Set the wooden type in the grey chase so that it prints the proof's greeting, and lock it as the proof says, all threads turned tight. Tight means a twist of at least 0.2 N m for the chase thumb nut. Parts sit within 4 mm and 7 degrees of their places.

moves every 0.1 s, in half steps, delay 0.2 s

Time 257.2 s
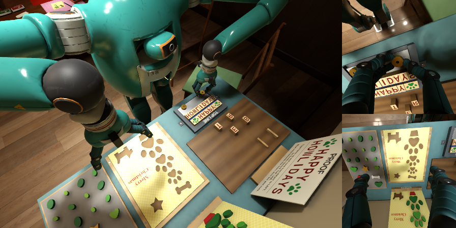C558 R464599289500600501578500563126t500425646i512574647m488574647e390536295 L534653380500600500596500530017t500516646i512482646m488483646e591562414

L500502500
hold
hold
L500502500
L500506500
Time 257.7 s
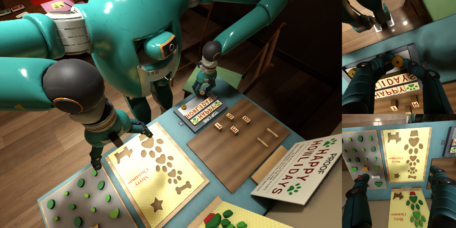C558 R464599289500600501578500563126t500425646i512574647m488574647e390536295 L534654380500600500596500530017t500516646i512482646m488483646e591562414

L500508500
L500506500500506500500
L498504500500532500500
L496504500500562500500
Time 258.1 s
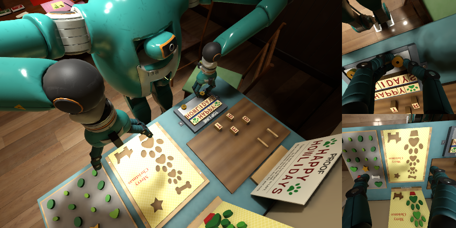C558 R464599289500600500578500563126t500425646i512574647m488574647e390536295 L534655380500600500596500529017t500516646i512482646m488483646e591563414

L496502500500586500500e493482484
L498502500500602500500
L498504500500610500500e491474480
L498504500500610500500
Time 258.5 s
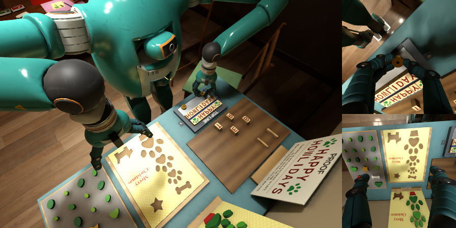C558 R464599289500600501578500563126t500425646i512574647m488574647e390536295 L534655380501600500595499469017t500517646i512482646m488483646e590560411

L498502502500610500500e489474479
L498502502500608500500
L498504502500610500500e487472477
L498504502500610500500
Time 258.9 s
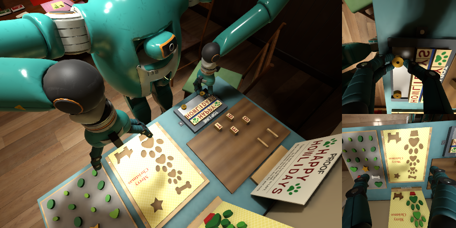C558 R464599289500600501578500563126t500425646i512574647m488574647e390536295 L533655379500600500552500415017t500517646i512482646m488483646e588555408

L498504502500610500500e483472475
L500504502500608500500
L500502504500610500500e481470475
L500502504500608500500
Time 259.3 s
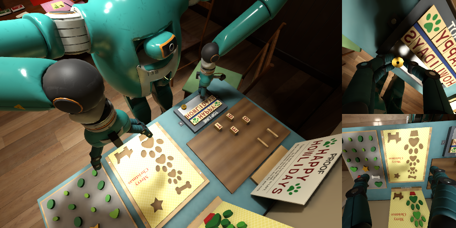C558 R464599289500600500578500563126t500425646i512574647m488574647e390536295 L533655379500600500464500407017t500517646i512482646m488483646e584548402

L500504502500610500500i500506499e474468471
L502504502500608500500e481478481
L502502502500608500500e491492490
L502504502500608500500e500502498
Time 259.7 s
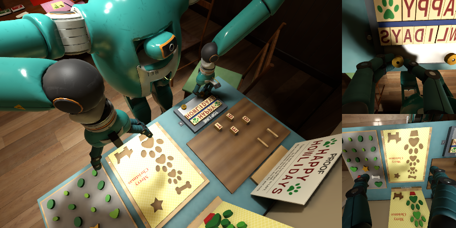C558 R464599289500600500578500563126t500425646i512574647m488574647e390536295 L533655380500600500408500462017t500517646i512482646m488484646e579541397

L502504502498610500500e500502500
L502502502498610502500e500500502
L502504502500610500500e502502498
L502504500500610500500e500504498
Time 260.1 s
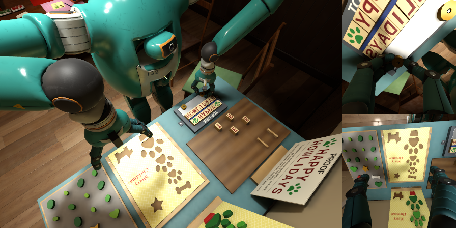C558 R464599289500600500578500563126t500425646i512574647m488574647e390536295 L533655380500600500409500540017t500517646i512482647m488483646e579541397

L502502500500610500500e500502498
L502504500498610500500e500502500
L500504500498610500500e504506502
L500502500500610500500e500500500
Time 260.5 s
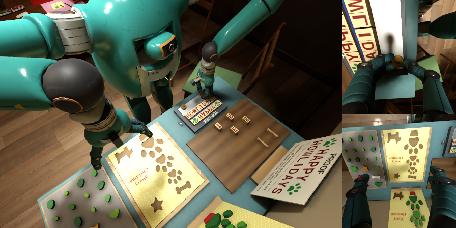C558 R464599289500600501578500563126t500425646i512574647m488574647e390536295 L533655381500600500457500590017t500517646i512482647m488483646e579541397

L500504500500608502500e498500496
L500502500500606502500e502504502
L498504500500596500500
L498504500500578500500
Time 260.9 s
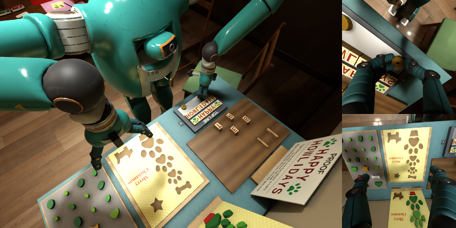C558 R464599289500600501578500563126t500425646i512574647m488574647e390536295 L534655380500600500536500593017t500516645i512482647m488483646e579541397

L498502500500546500500
hold
hold
Lt500493498i500505499m500504499
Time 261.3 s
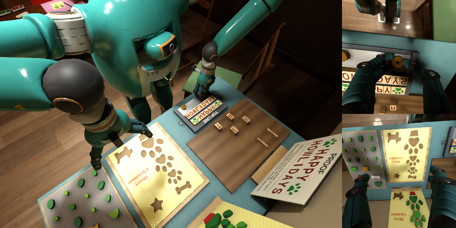C558 R464599289500600501578500563126t500425646i512574647m488574647e390537295 L534655380501600500574500567017t500516645i512482647m488483646e577539395

L496504502500502502500t500498499i500502499m500502499
Lt500501500i500499500m500499500
L498502502502496500500t500502500i500498500m500498500
L498496502502468500500t500503500i500496500m500496500
L498488500500436500500i500497500
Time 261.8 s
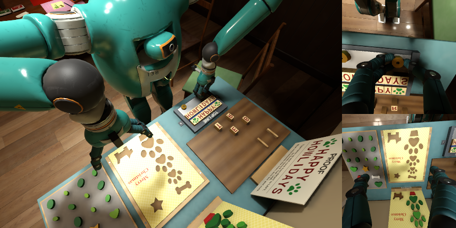C558 R464599289500600501578500563126t500425646i512574647m488574647e390537295 L534655380500600500575500566019t500518646i512482647m488483646e577539395

L498486500500412500500i500499500
L498486500500400500500t500502500m500500501
L500488500500394500500e519518527
L500492500502392500500e515518523
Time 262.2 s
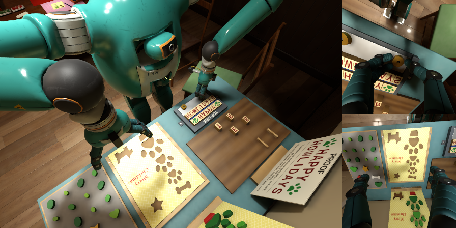C558 R464599289500600500578500563126t500425646i512574647m488574647e390537295 L533653381500600500532500595025t500521646i512478647m488479646e582542401

L498496500502392500500e515522519
L498498498500394500500
L498502500500392500500
L500500498500392500500e511524513
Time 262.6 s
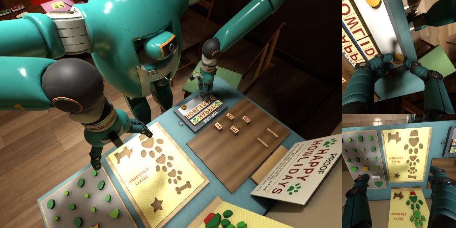C558 R464599289500600500578500563126t500425646i512574647m488574647e390536295 L533651380500600500454500589026t500522646i512479647m488480647e586547406

L500500498500392500500
L498500498500392500500
L498500498502392500500e509522512
L500500498502394500500
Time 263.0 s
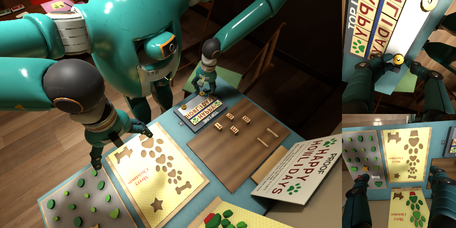C558 R464599289500600501578500563126t500425646i512574647m488574647e390536295 L533651380500600500407500537026t500522646i512479647m488480647e588551408

L500500498500394500500e507520512
L502502500500392500500
L502500500500392500500e507520512
L500500500500392500500
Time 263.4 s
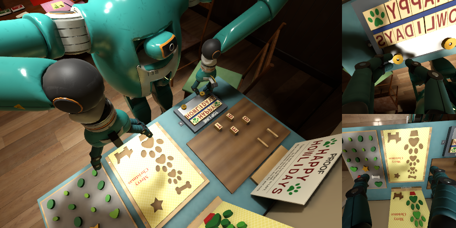C558 R464599289500600501578500563126t500425646i512574647m488574647e390536295 L533651380500600500413500450026t500522646i512479647m488480647e590558412

L500500498500392500500
L502500498502392500500e505518512
L502500500502392500500
L502500500500392500500e505518512
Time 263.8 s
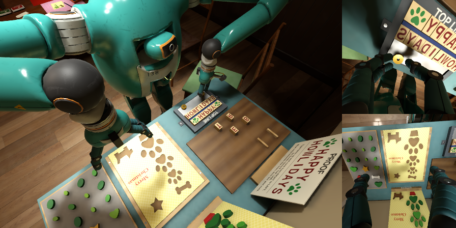C558 R464599289500600500578500563126t500425646i512574647m488574647e390537295 L533651380500600500467500405026t500522646i512479647m488480647e591562414

L502506502500392500500
L500508500500394500500e503526510
L500510500500394500500e502524508
L500512500500394502500e503526510
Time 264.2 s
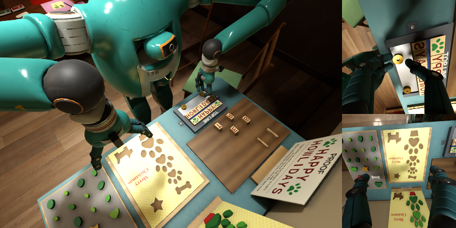C558 R464599289500600501578500563126t500425646i512574647m488574647e390536295 L533652380500600500555500416026t500522646i512479647m488480647e592567417

L500514502502404502500e503528510
L502508500502424500500t500495500i500504500m500505500e500520508
L500504500500456500500t500494500i500505500m500506500
Lt500494500i500505500m500506500
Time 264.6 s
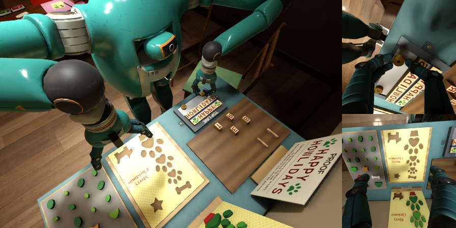C558 R464599289500600501578500563126t500425646i512574647m488574647e390537295 L534654380500600500595500468026t500522646i512479647m488480647e592572419

Lt500499500i500505500m500501500
L500500500500506500500t500496498i500502499m500503498
L500500500500532500500t500493497i500504498m500506498
L500500500500564500500t500491497i500505498m500507498
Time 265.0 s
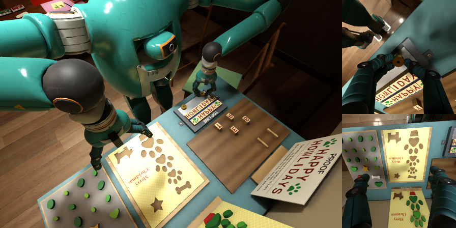C558 R464599289500600501578500563126t500425646i512574647m488574647e390536295 L534655380500600500599500487019t500519646i512482647m488483648e592573419

L498500498500588500500e497480486
L498500498498604500500
L498500500498610500500t500491497i500506498m500506498e497474484
L500500500498614500500
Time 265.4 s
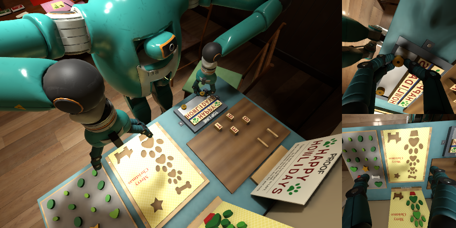C558 R464599289500600500578500563126t500425646i512574647m488574647e390536295 L533655380500600500580500439017t500518646i512483647m488484647e592570417

L498500500500614498500m500507498
L498500500500612498500e495476482
L500500500498612500500m500507497
L500500500498612500500e493472486
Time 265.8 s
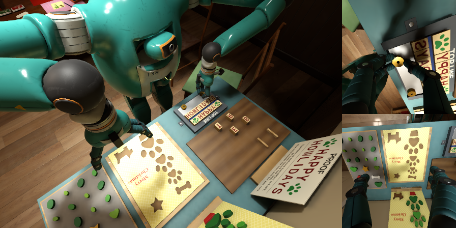C558 R464599289500600500578500563126t500425646i512574647m488574647e390536295 L533655380500600500507500400017t500518646i512483646m488484647e591565413

L500500500500614500500
L500500500500612500500
L500500500498612500500e491472482
L500500500498612500500
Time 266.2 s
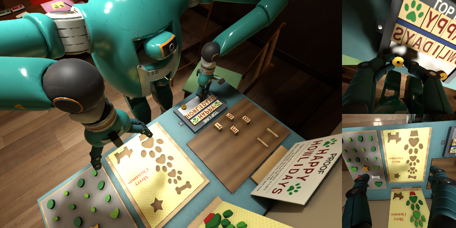C558 R464599289500600500578500563126t500425646i512574647m488574647e390536295 L533655380500600500430500428017t500517646i512483646m488484647e590559411

L500500500500614500500
L500500500500612500500e487472481
L500500500498612500500
L500500502498612500500e485468479
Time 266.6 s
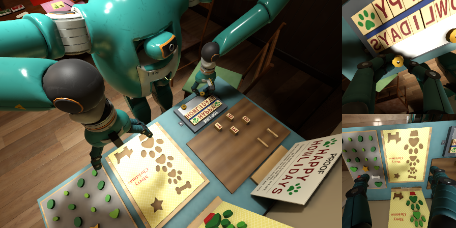C558 R464599289500600500578500563126t500425646i512574647m488574647e390537295 L533655380500600500400500494017t500517646i512483646m488484647e588555407

L500500502500612500500
L500500500500614500500
L500500500500612500500e479468477
L500500502500612500500
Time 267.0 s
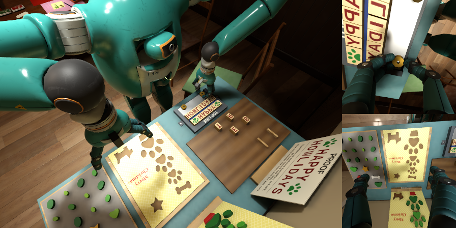C558 R464599289500600501578500563126t500425646i512574647m488574647e390537295 L533655380500600500437500578017t500517646i512483646m488484646e584547402

L500500502500612500500e472464471
L500500500500612502500
L500500500500614502500
L500500502500610500500e458464464
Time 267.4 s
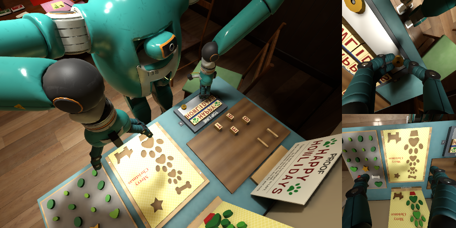C558 R464599289500600501578500563126t500425646i512574647m488574647e390536295 L533655380500600500505500600017t500517646i512483646m488484647e580541398

L500500502500598500500
L500500502500580500500
L500500502500546500500
L498500504500516500500
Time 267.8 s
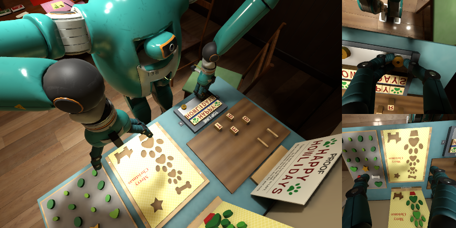C558 R464599289500600500578500563126t500425646i512574647m488574647e390536295 L534655380500600500576500565017t500517646i512483646m488484647e571533391

hold
hold
Lt500493497i500505498m500506498
L498500504502500500500t500498499i500502499m500502499
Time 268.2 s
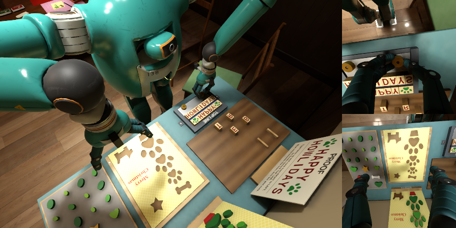C558 R464599289500600501578500563126t500425646i512574647m488574647e390536295 L534655380500600499588500548017t500517646i512483646m488484647e569532389

Lt500501500i500499500m500499500
L500500504500494500500t500502500i500498500m500498500
L500498502500466500500t500503500i500496500m500497500
L498494502500432500500i500497500
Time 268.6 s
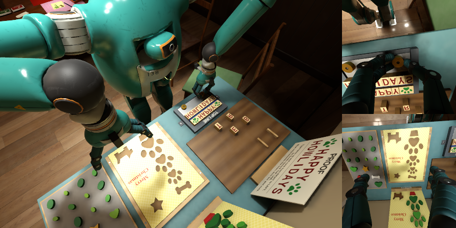C558 R464599289500600501578500563126t500425646i512574647m488574647e390536295 L534655380500600500588500548020t500519646i512481647m488482647e569532389

L498490500500408500500i500499500e551534547
L500488500502394500500t500501500
L500488500502390500500t500501500
L498492500500390500500
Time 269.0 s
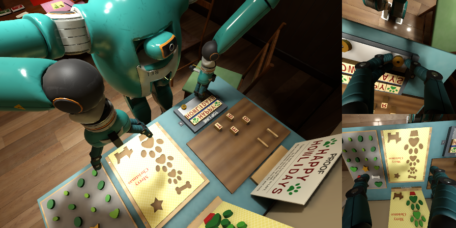C558 R464599289500600500578500563126t500425646i512574647m488574647e390536295 L533653380500600500551500586025t500521646i512479646m488480647e575536395

L498496500500388498500e523528523
L500498498500388500500
L498500498500388500500e517526519
L498500500502388500500
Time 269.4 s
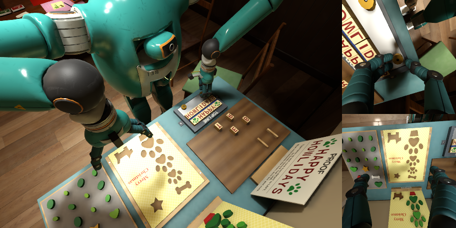C558 R464599289500600501578500563126t500425646i512574647m488574647e390536295 L533652380500600500461500592025t500522646i512479646m488480647e583544403

L498500498502388500500
L500502498500388500500e515526515
L500500498500390500500
L500498498500390500500
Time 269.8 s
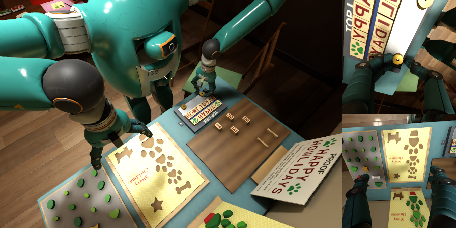C558 R464599289500600501578500563126t500425646i512574647m488574647e390536295 L533652380500600501409500542025t500522646i512479646m488480647e586548406

L500500498500388500500e509522514
L500502498502388500500
L500500498502388500500
L502500500500388500500e509522514
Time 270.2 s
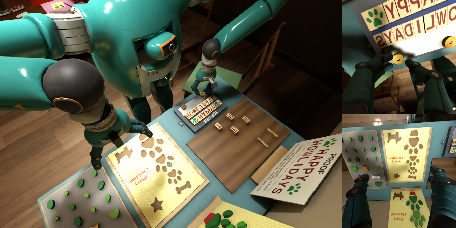C558 R464599289500600500578500563126t500425646i512574647m488574647e390536295 L533652380500600500412500452025t500522646i512479646m488480647e589555410

L502500500500390500500
L500500498502390500500
L502498498502390500500e505520512
L502500500500390500500
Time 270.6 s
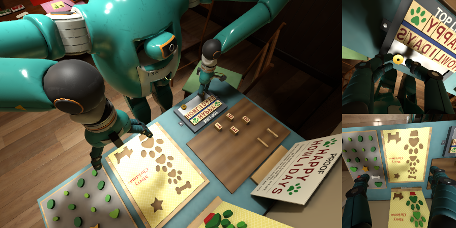C558 R464599289500600500578500563126t500425646i512574647m488574647e390537295 L533652380500600500478500403025t500522646i512479646m488480647e591560413

L502504502500390500500e503522512
L502510502502388500500
L500512500502388500500e503528510
L500512500500390500500e503528510
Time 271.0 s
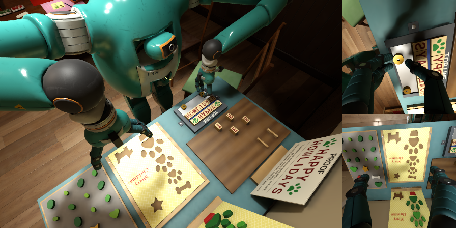C558 R464599289500600500578500563126t500425646i512574647m488574647e390537295 L534652380500600500557500418025t500522646i512479646m488480647e592565416

L500510500500402500500e503526510
L500510502502420500500t500495500i500504500m500505500e502524508
L502504500500456500500i500505500
Lt500494500i500505500m500505500
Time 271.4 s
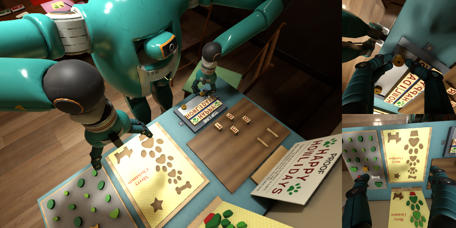C558 R464599289500600501578500563126t500425646i512574647m488574647e390537295 L534655380500600500597500476024t500521646i512480646m488480647e592571418

L500500500t500500499i500499500m500506500
L500500500500506500500t500496498i500502499m500503499
L500500500500532500500t500493497i500505498m500504498
L500500500500562500500
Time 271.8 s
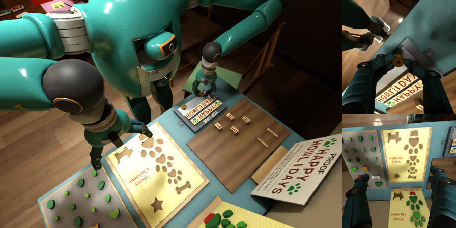C558 R464599289500600501578500563126t500425646i512574647m488574647e390536295 L534655380500600500598500481019t500519646i512482647m488484647e592571418

L498500498498588500500m500504498e497480486
L498500498498604500500
L498500500498610500500e495474482
L498500500500612500500
